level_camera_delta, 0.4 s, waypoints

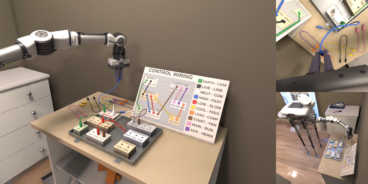R -109 356 1047, -5 99 10, -88 0 -47, 11. Base. Camera 560, 0 39 92, 100 -1 0

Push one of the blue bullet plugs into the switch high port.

R506450497479428479489 B500500500
